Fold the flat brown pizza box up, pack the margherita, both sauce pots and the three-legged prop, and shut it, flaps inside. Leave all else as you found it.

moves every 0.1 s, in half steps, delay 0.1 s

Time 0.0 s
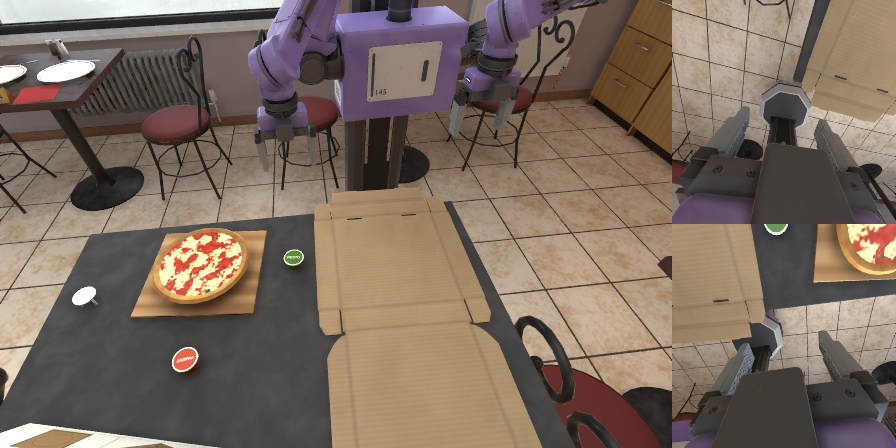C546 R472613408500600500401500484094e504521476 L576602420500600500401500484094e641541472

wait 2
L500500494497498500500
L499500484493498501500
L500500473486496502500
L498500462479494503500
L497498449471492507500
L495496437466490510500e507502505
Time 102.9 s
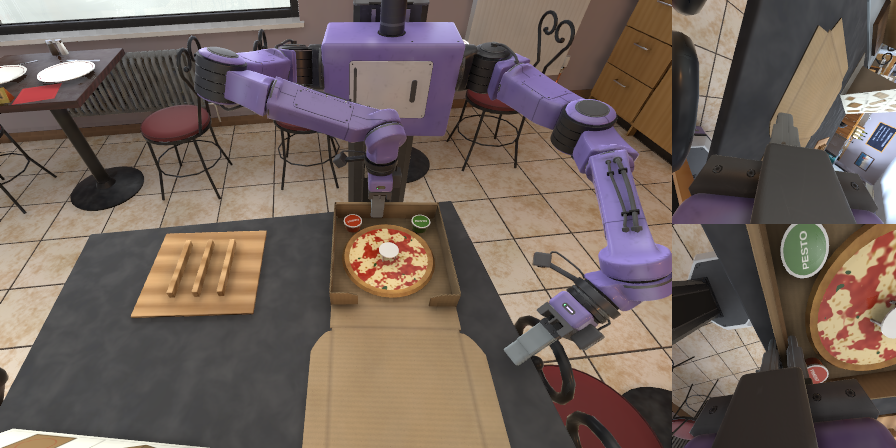C546 R522644400500600499496499400013e443567419 L568638308432568472437427474000e622592405

R500498508455500503500e505470509
R501498510453500502500
R501498507466498501500
hold
R501500501493500501500
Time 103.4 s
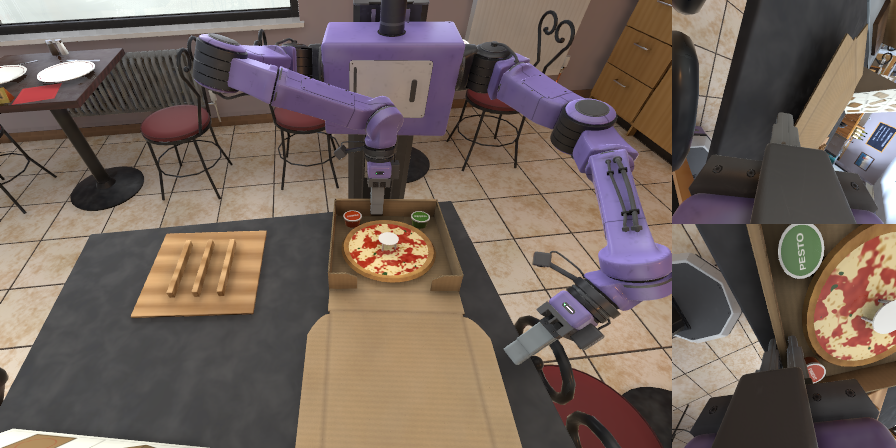C546 R522644402499596473495473404013e444562421 L568638308432568472437427474000e622592405

hold
hold
hold
L480510502
L457520503
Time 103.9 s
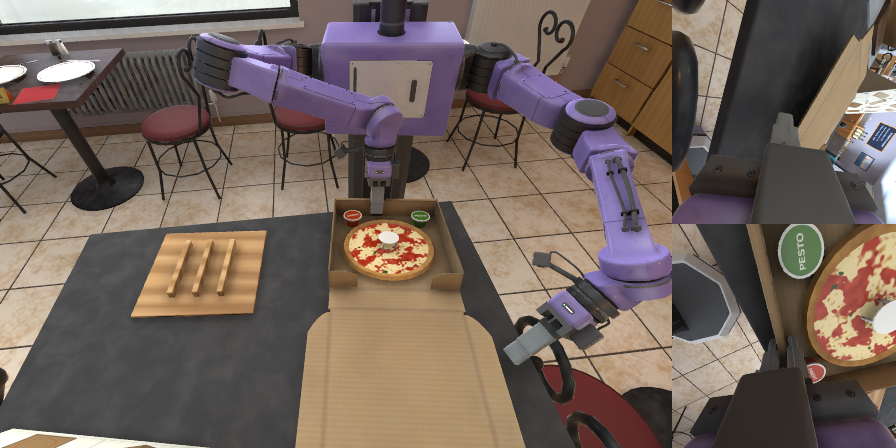C546 R522644402499596472495472404013e444562421 L567638308432568472437427474000e622592405

R500500497500500500500 L440520503
R500500497503500500500 L445510499500500503500
R499500496511500501500 L461500492498500504500
R500500494517498501500 L475498490498500507500
R500500494523496498500 L487498485497500508500
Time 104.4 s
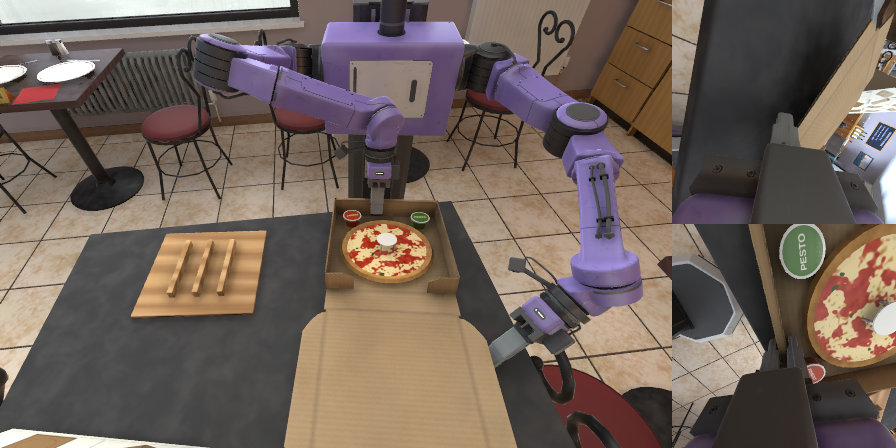C546 R522644401499598479494479402014e444562421 L557641307431567472438426475000e617593403

R500500494526496499500 L492498483497500508500
R500500494528496499500 L497494481497500508500
R500500497527496500500e500522492 L496482487497500508500
R499500499520496501500 L498458491
R500500500514496501500 L497432500
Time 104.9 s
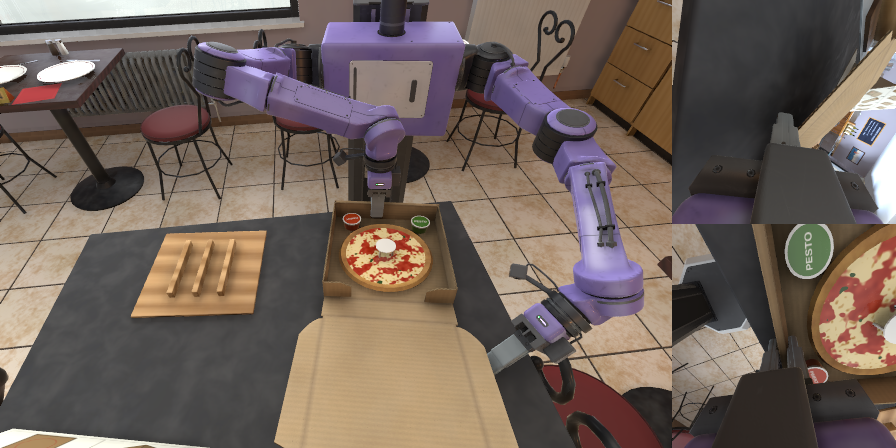C546 R522644400501600497494497400014e442566420 L556638304427562471442422476000e613595402

L498406513499500501500e536460510
R500500500 L500396527e554456518
R500500500 L501392543
R500502497 L501392552
R499502496 L501398561
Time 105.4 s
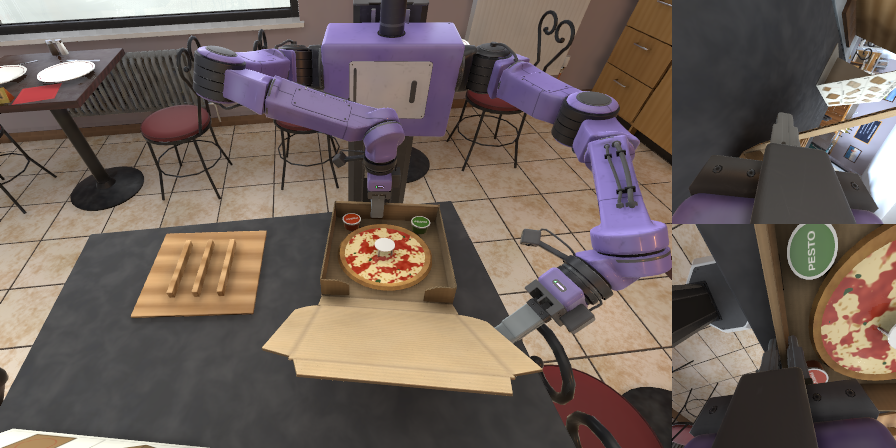C546 R522644399501600498494498400014e442567420 L556618310427562470443422477000e624585405

R499502496 L499400565
R500502494 L500410575e563456543
R499502493 L499416582e561466544
R500502492 L500422589
R499502493 L500428586
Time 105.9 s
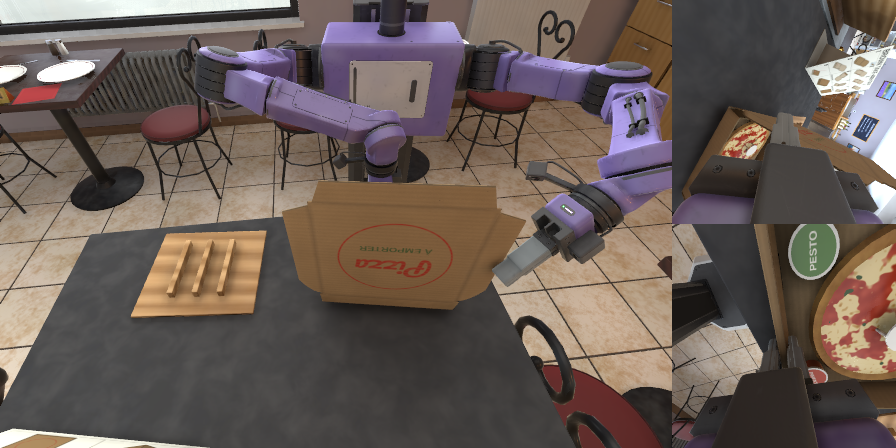C546 R522644398501600500494500400014e443567419 L556600323427562470443421477000e635577412

R500504494501498501500 L498450564
R499502496 L498476534
hold
hold
hold
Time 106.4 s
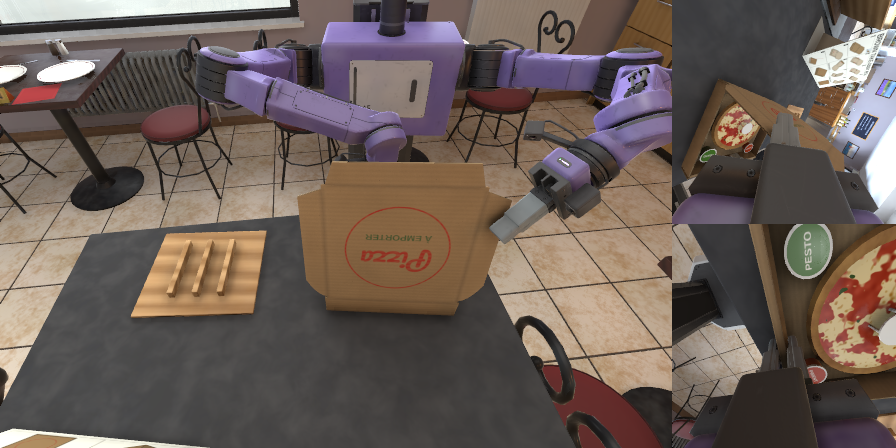C546 R522644397500600500494500400013e443567419 L556592333427562470443421477000e642573419

R500502500500498500524
hold
hold
L500500500
R500490500
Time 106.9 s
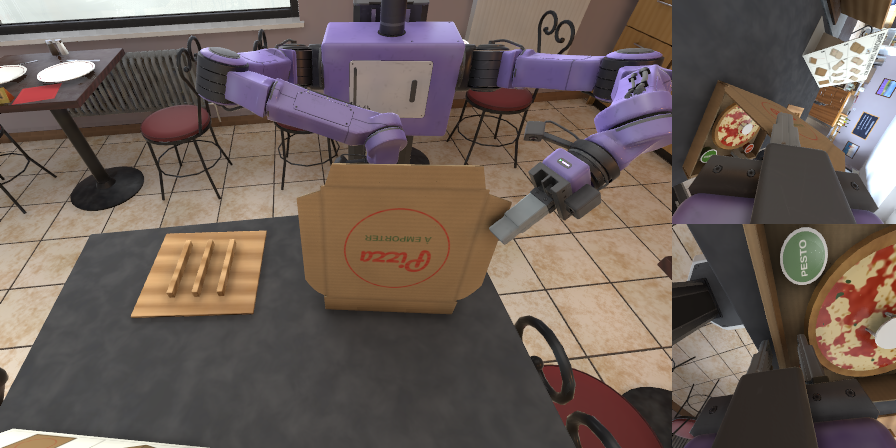C546 R522644397500600501495501400037e444567419 L556592333427562471443421477000e642573419

R497444500500502500500
R493392495499504499500e489448526
R479356486e477438540
R464352475500504497500e469446544
R443362457500502494500e461460546
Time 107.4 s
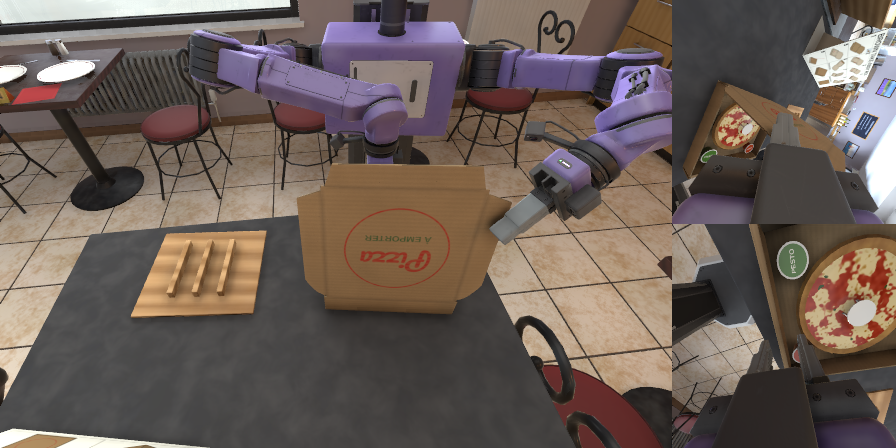C546 R519624395501600500493500400037e440558424 L556592333427562471443421477000e642573419

R427370442500502494500e458472543
R417376432499500493500e460480539
R413378430499500493500e471480534
R413378430500500492500e482480527
R415380426499500493500e496478520
